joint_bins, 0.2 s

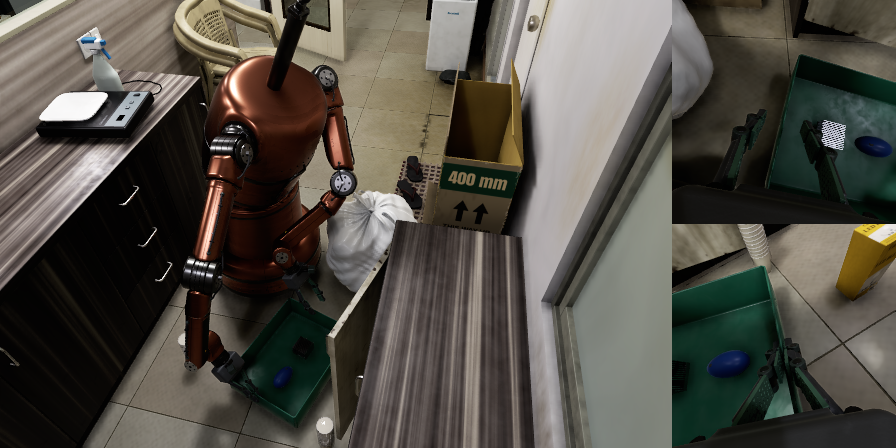R joints 38 60 -116 47 -78 -49 20, 412 -600 76, 66 -1 -75, -1 -100 1, 3. L joints 70 -11 -123 68 21 -79 -45, 413 -196 144, 51 1 -86, 0 -100 -1, 61. Torso joints 23. Camera 1083 -1057 1655, -39 60 -70, 86 51 -3

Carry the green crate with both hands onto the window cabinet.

128 129 128 129 128 128 128 0 109 121 130 92 116 144 116 114 127
